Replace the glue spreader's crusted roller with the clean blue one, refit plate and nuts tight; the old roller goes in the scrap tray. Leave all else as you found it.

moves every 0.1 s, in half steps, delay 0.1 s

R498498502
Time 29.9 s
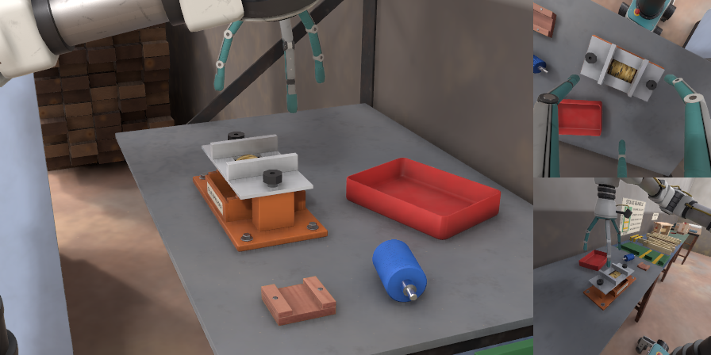C522 R506576528500600500478500598175t500404700i583548700m417548700e502518438

R491500505500526500500t500506500i495497500m505497500
R483504513500566500500t500512500i490494500m510494500
R474506520500602500500t500512500i490494500m510494500
R468508525500622500500t500511500i491495500m509495500e494478518
R465508527500628500500t500511500i490495500m510495500e492472519
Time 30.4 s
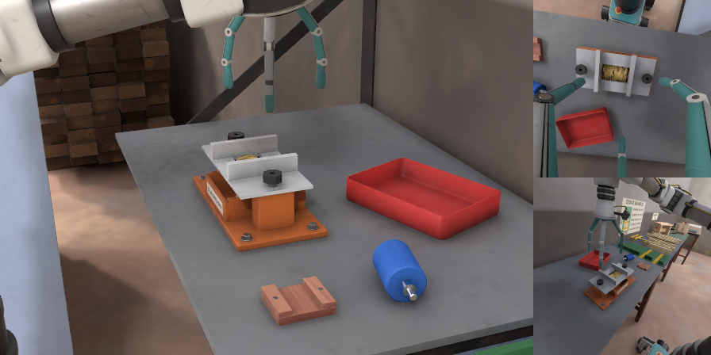C522 R503578531500600500523500597152t500418700i572541700m428541700e502516440

R466510525500632500500t500511500i490495500m510495500e492472517
R465510527500632500500t500511500i491495500m509495500e492474517
R465510527500632500500t500511500i491494500m509494500e490472523
R467508527500632500500t500511500i491494500m509494500e490472521
R466508525500632500500t500511500i490494500m510494500e488468521
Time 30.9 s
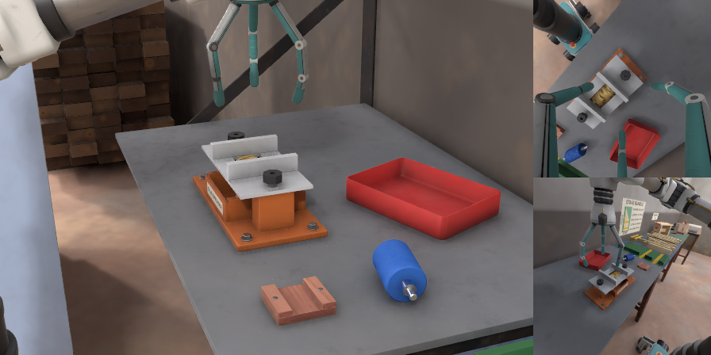C522 R496580536500600500592500540117t500436700i557532700m443532700e500510444

R466510525500632500500t500511500i490494500m510495500
R470510525500632500500t500511500i490494500m510495500
R468508525500632500500t500511500i490494500m510494500
R468508523500632500500t500512500i490494500m510494500e484468521
R476506518500606500500t500512500i490494500m510494500e484468519
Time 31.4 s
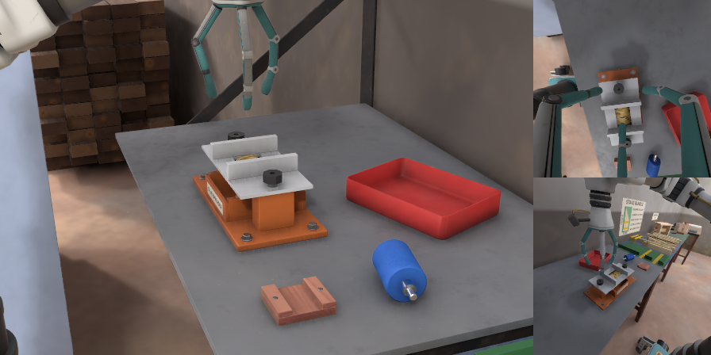C522 R490582540500600500587500451081t500454700i541523700m459524700e497503449

R485504511500566500500t500512500i489494500m510494500e491482511
Rt500505500i489494500m511494500e496490504
Rt500506500i495498500m505497500
Rt500504500i496498500m505497500
Rt500508498i493496498m507496498
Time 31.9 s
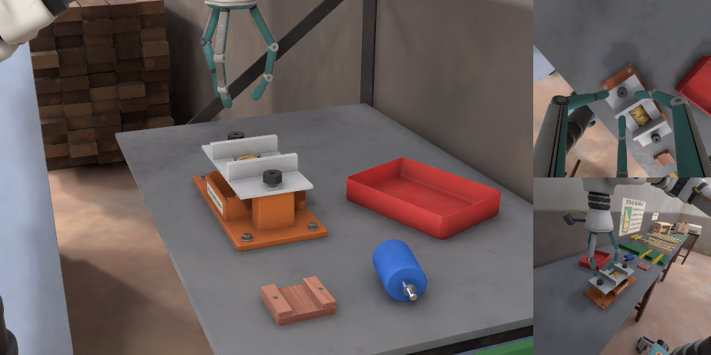C522 R488583542500600500569500428054t500467700i529517700m471517700e495500451

Rt500517496i479488494m521488494
Rt500499500i501500500m499500500
R498496502t500495502i506503502m494503502
R496496504
hold
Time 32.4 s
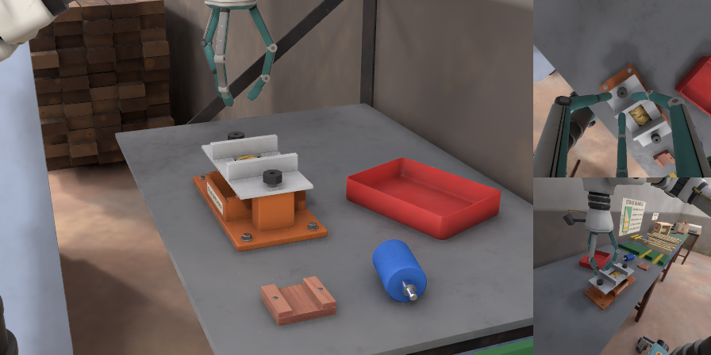C522 R488583542500600500569500428048t500469700i526515700m474515700e495500451

Rt500499500i501501500m499501500
hold
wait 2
R498512500500506500500t500504500i497498500m503498500
R498528500500510500500t500506500i496497500m504497500
R498550498500516500500i496497500m504497500
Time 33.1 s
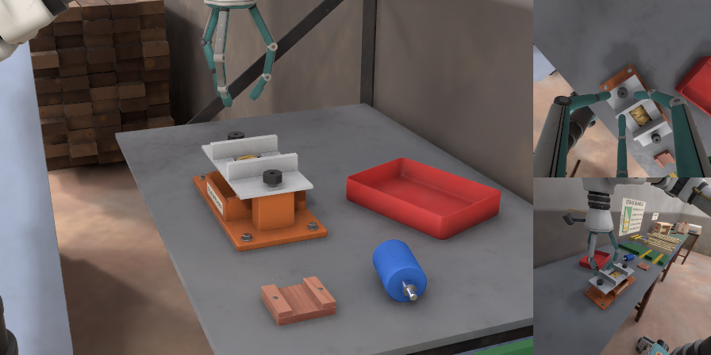C522 R488583542500600500568500427046t500471700i526515700m474515700e495501451

R498564498500516500500t500504499i495497499m505497499
R498570498500518498500t500516495i480489493m520489493
R498564500500518498500t500505499i495497499m505498499
R498552500500518498500t500497502i504502502m496502502
R498538502500516500500t500491503
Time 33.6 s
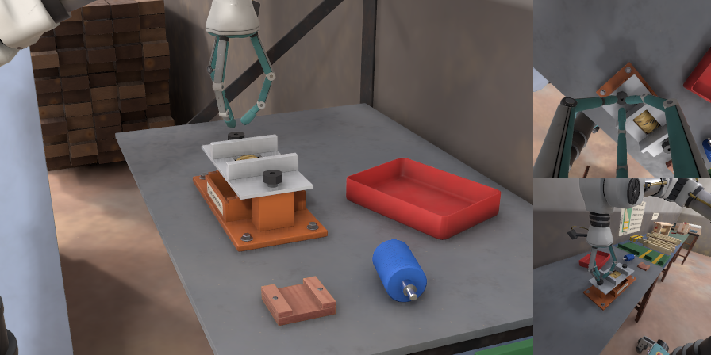C522 R488596541500600500559500419018t500483697i512507697m487507697e497506452

R498522502t500495501
hold
hold
R498500502
hold
hold
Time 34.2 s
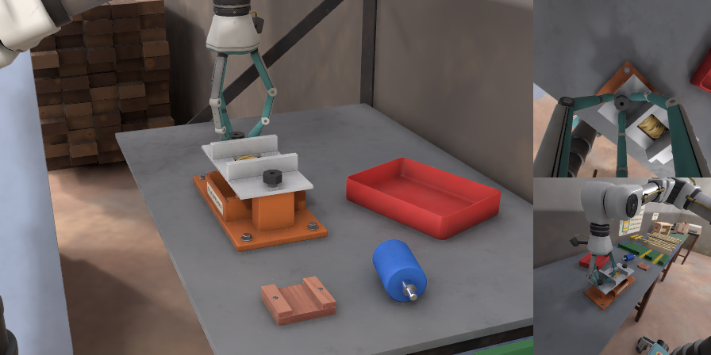C522 R488600541500600500554500416036t500475699i521512700m479512700e498507452

R498500502t500505500i495497500m505498500
hold
R498502502t500505500i495497500m505497500
Rt500505500i495497500m505497500
R498500500500498500500t500501500i495497500m501499500
R498500500500494500500t500506498i491495497m509495497
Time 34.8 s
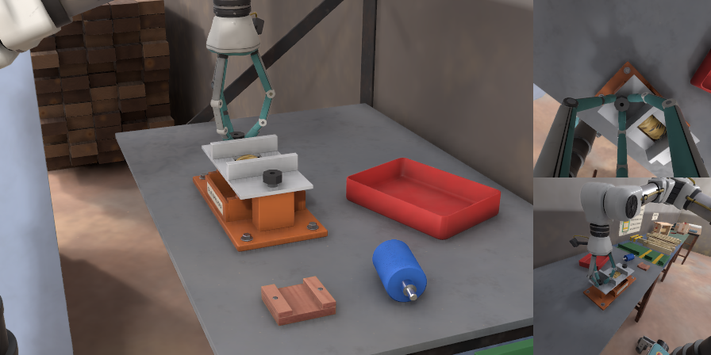C522 R488600541500600500555500416026t500481700i516509700m483510700e498508452

R498500500500482500500t500518493i477487489m524486489
R498500502500464500500t500528489i466481483m535480483
R498498502500426500500t500522492i473484487m528484488
R498498502500390500500m527484488e508524497
R498498500500362500500i475482488
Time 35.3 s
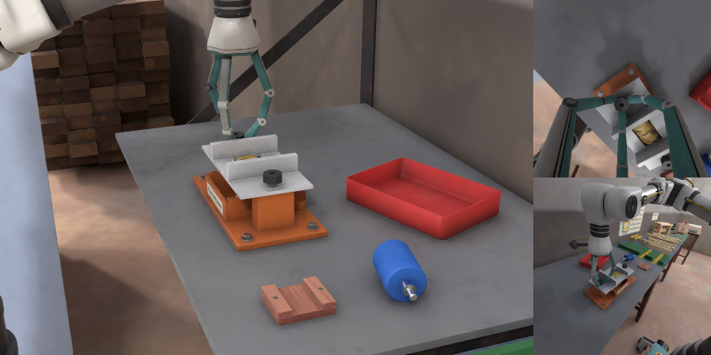C522 R488601541500600500580500440022t500482699i514509699m485509699e499510452

R498498500500352500500
R498498500500348500500t500523492i473481487m529483487e509528495
R498498500500354500500t500526490i469479483m532481484
R498498500500394500500t500529489i465477481m535478482
R498498500500440500500t500530488i463476480m536477481
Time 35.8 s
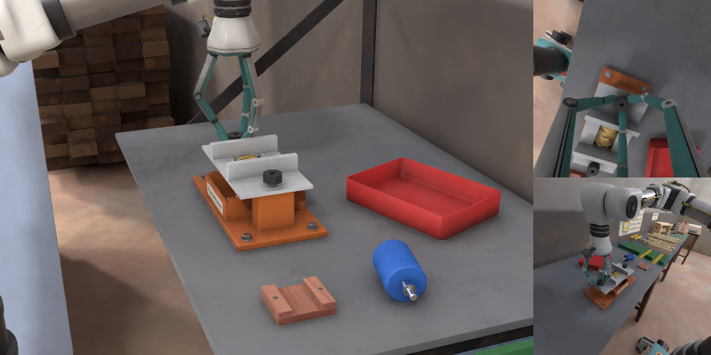C522 R488601542500600500594500534022t500482698i514509699m486510699e500516451

hold
hold
hold
hold
R498498500500456500500t500526490i468478483m531479484
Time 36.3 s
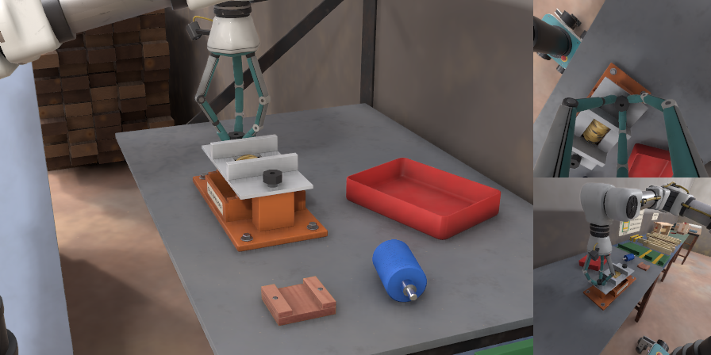C522 R488601542500600500590500544021t500482698i514509699m486509699e501516451

R498498500500410500500t500523492i472480486m528481487
R498498500500372500500t500521493i475481487m525482488e506524499
R498498500500360500500t500519493i476482488m523484489
R498498500500356498500t500518494i478483489m522484490
R498498500500354498500i479483490m521485491e504522498
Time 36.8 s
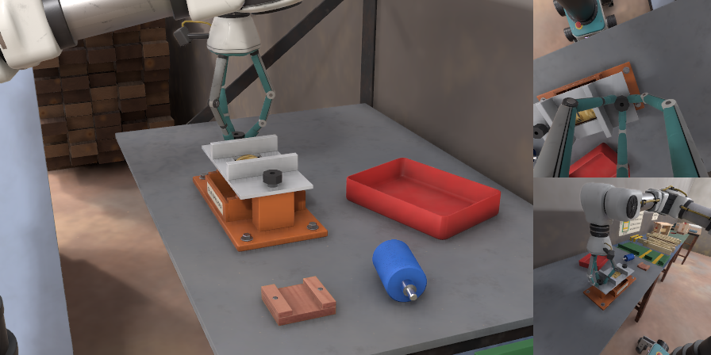C522 R488601542500600500533500594022t500482699i515509699m485509699e502521451

R498498500500354498500t500517494m520485491
R498498500498354500500t500516495
R498498500498354500500i480484491m519485492
R500498500498354500500e504520498
R500498500500354500500
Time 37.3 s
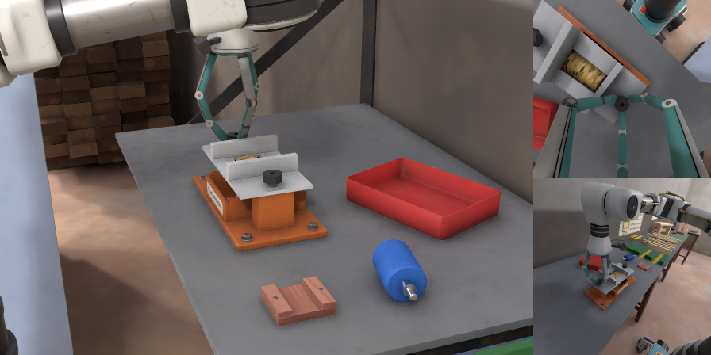C522 R488601542500600500437500577022t500482699i515509699m485509699e502525451

R500498500500354500500t500516495i481484491m519486492e502514498
R500498500500354498500
R500498500500356498500
R500498500500356498500
R500498500500354500500e502514500
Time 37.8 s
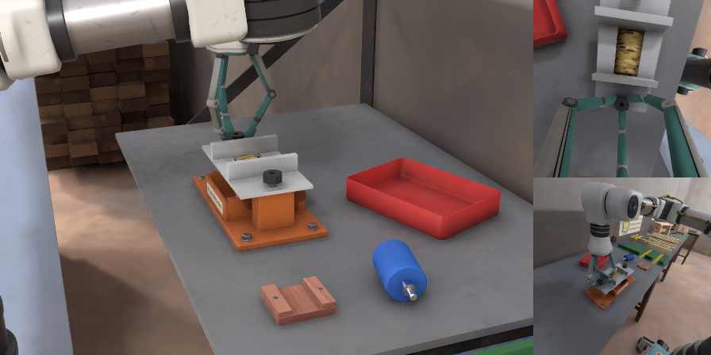C522 R488600541500600500401500487022t500482699i514509699m485509699e503528451

R500498500500354500500
R500498502500354500500
R500498502500354498500
R500496502500354498500e500510502
R500496502500354498500
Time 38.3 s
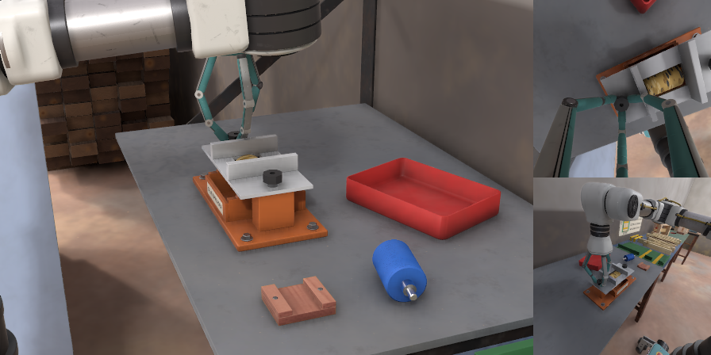C522 R488600541500600500460500408022t500482699i514508699m484509699e503531451

R500498502500362500500t500515495i483484491
R498498502500400500500
R498498502500444500500
Rt500514496i486486493m516489493
Rt500511497i489488495m513492495
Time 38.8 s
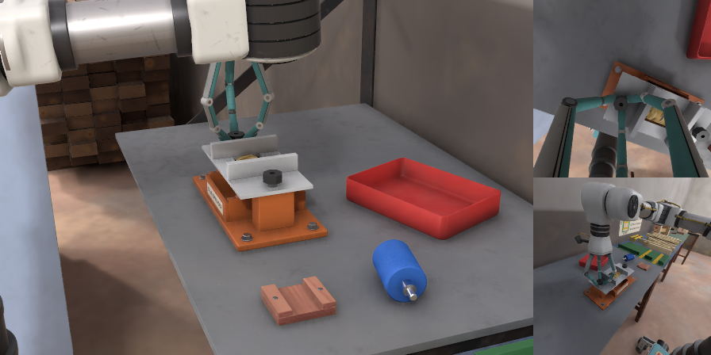C522 R488600541500600500523500403023t500481699i514508699m484508699e503533451

hold
Rt500512497
Rt500506499i494494498m506495498
R498498504500502500500t500500499i499500500m500499500
Rt500499500i501500500m499500500
R498498504500504500500t500498500i501501500m499500500
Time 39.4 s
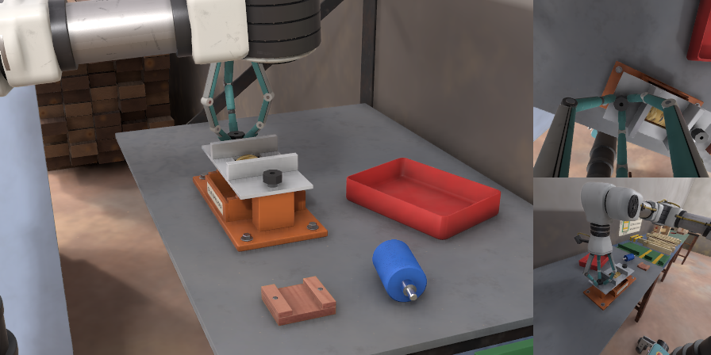C522 R488600541500600500523500403026t500479699i516509700m483510700e503533451

R498498502500510500500t500498500i502500499m499500499
R498498502500524500500t500497500i502501500m498501500
R498498502500554500500t500498500i503501500m497501500e500492496
R498498502500596500500i502501500
R498498500500630500500i503502500m498501500
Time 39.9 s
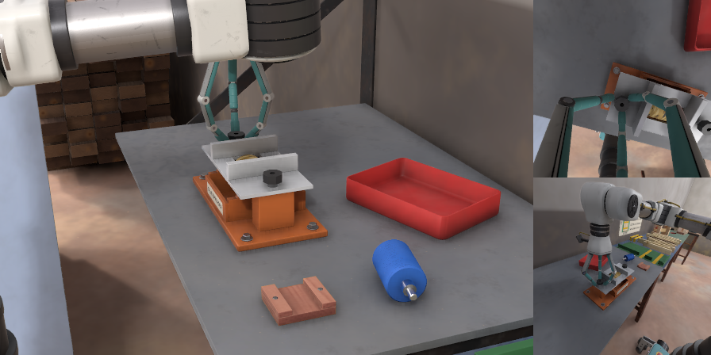C522 R488600541500600500497500400032t500476699i519510700m480511700e503532451

R498500500500648500500e500488498
R498500500500656500500t500499500m499501500
R498498502498658500500i501502500
R496498500498658500500e498484500
R498498502500658500500i503504501
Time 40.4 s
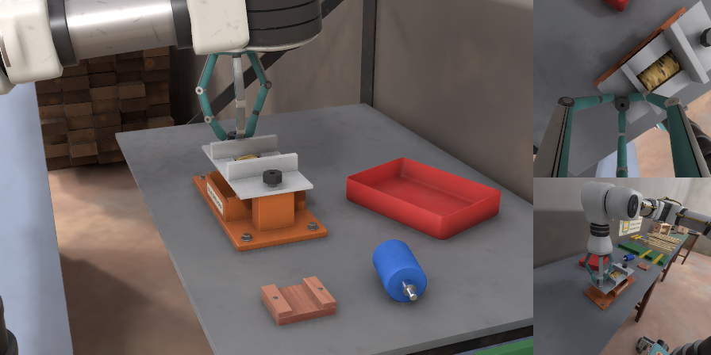C522 R488600541500600500411500454035t500476699i520511699m479512700e503529451

R498498502500658500500
R498498502500658500500i501500500e498484498
R498500500500658500500i500499500
R498498502500658500500
R496498502500658500500e498482498
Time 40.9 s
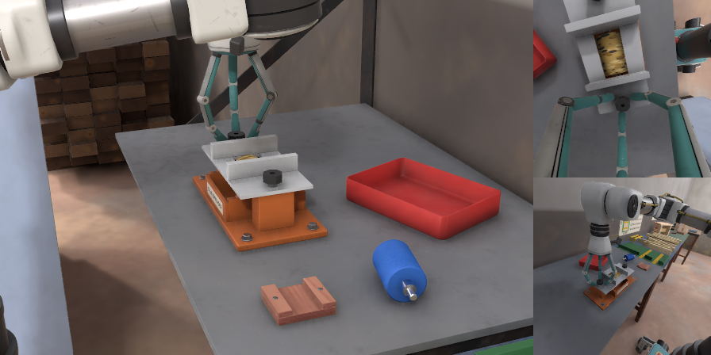C522 R488600541500600500419500559036t500475699i522512700m479512700e503526451

R498498502500658500500
R498498502500658500500e496476500
R498498502500658500500
R498498502500658500500e494472499
R498500500500660500500
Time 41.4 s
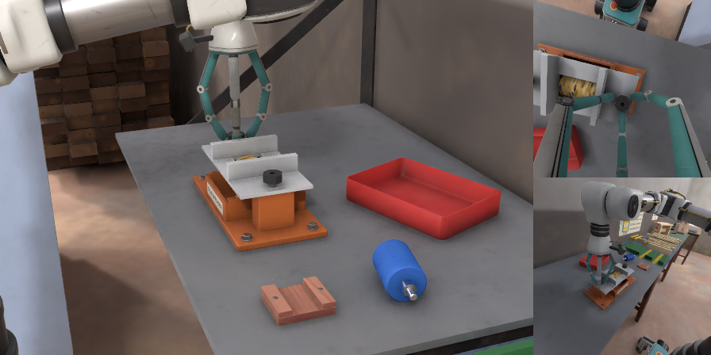C522 R488600541500600500517500599036t500475699i522512700m479512700e502521451

R498498502500660500500
R498498500500658500500e496480500
R498498502500658500500
R498498502500658500500e494474499
R498498502500658500500
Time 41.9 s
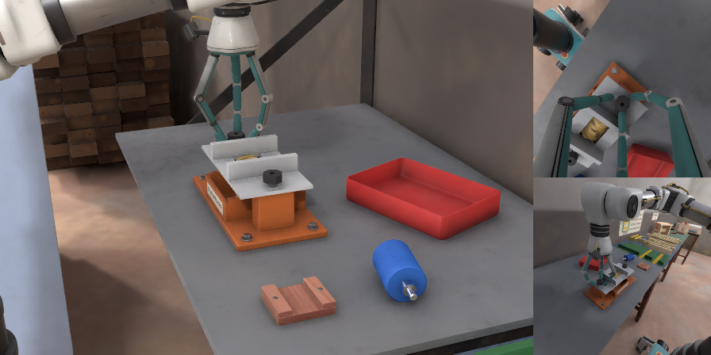C522 R488600541500600500596500528036t500475699i522512700m479512700e500516451

R498498502500658500500e490464503
R498500500500658500500
R498500500500658500500m497500501
R498498500500632500500m496501501
R496498502500586500500m498501500
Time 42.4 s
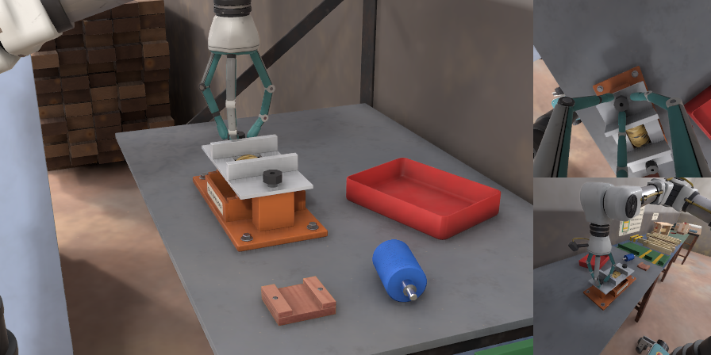C522 R488600541500600500570500428036t500475699i522512700m479512700e498509452

hold
R498498502m501500500
hold
hold
Rt500502501i497499500m503499500
R498498502500498500500t500504501i495498500m505497500
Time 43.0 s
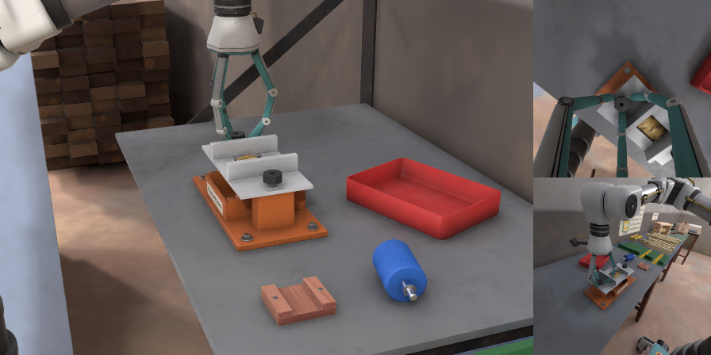C522 R488600541500600500556500417036t500476699i521512700m479512700e498508452

R498498502500496500500t500504500
R498498502500492500500t500506500i496497500m505497500
R498498502500480500500t500506500i496497500m505497500
R498498500500462498500t500501500i496497500m501499500
R498498500500424498500t500505498i495497498m506496498e504512496
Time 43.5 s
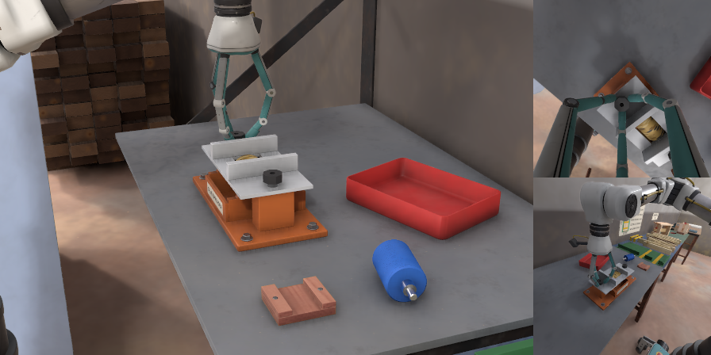C522 R488600542500600500564500423025t500480701i516510700m483510701e498509452

R498500500500386500500t500511496i488493495m514492494
R496498502500360500500t500517494i482490492m520489492
R498498500500348500500t500513496i486492495m516492494
R498498500500344500500t500513496i485492494m516490494e510534495
R498498500500342500500t500514495i482491493m518489492
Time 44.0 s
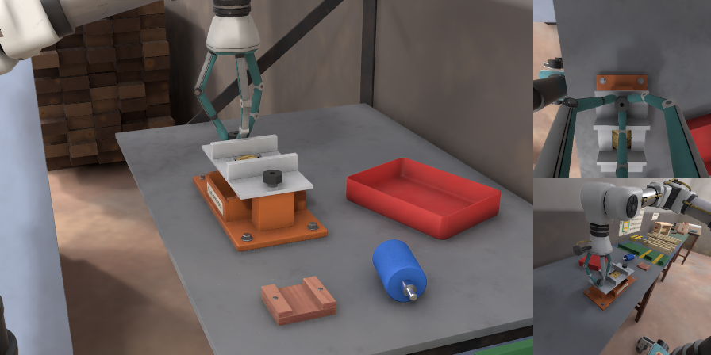C522 R488600542500600500600500503023t500482699i516509699m485509699e500515451

R498498500500342500500t500516495i480490492m520487492e506524497
R498498500500342500500t500517494i479489491m521487491
R498496500500342500500
R498498500500342500500t500516495
R500498500500342500500e506528499
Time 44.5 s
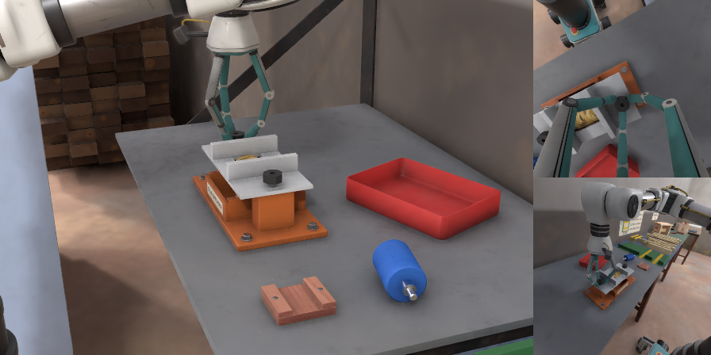C522 R488600541500600500542500591023t500482699i515509699m485510699e502520451

R500496500500342498500
R500496502500342498500i478489491m520485491
R500498502500342498500e504522498
R498498502500340500500
R498496502500340500500
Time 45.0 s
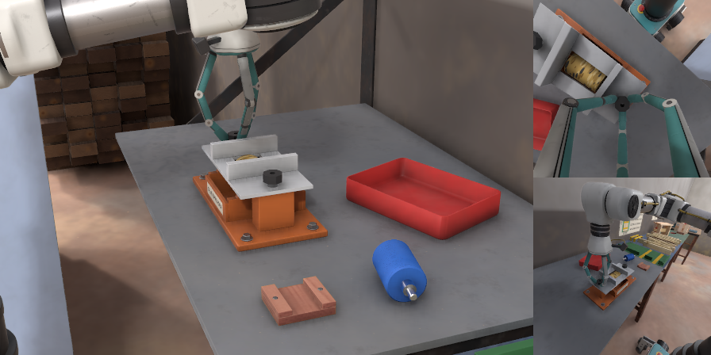C522 R488600541500600501437499578023t500482699i515509699m485509699e502525450

R500496502498342500500e502516502
R500496502500342498500
R498494502500342498500
R498494502500342498500e502514500
R498494502500342498500
